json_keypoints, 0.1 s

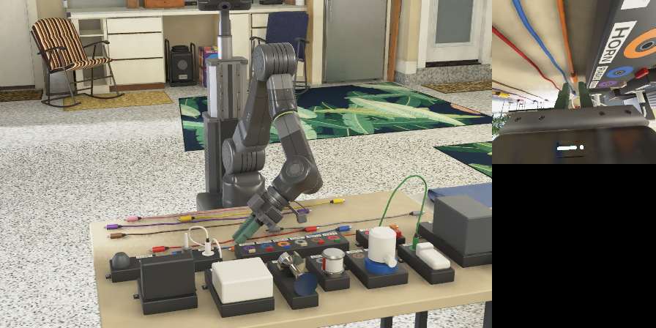R 593 -156 33, -1 -71 -70, 100 -1 0, 18. Base. Camera 2094 -544 710, -92 25 -30, 27 96 -1
{"arm": {"points": [594.5, -70.9, 117.5, 574.5, -156.1, 33.2, 612.1, -156.5, 33.0]}, "base": [0.0, 0.0, 0.000]}

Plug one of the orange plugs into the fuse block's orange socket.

{"arm": {"points": [594.4, -71.6, 109.8, 574.4, -156.6, 25.5, 612.0, -157.1, 25.4]}}
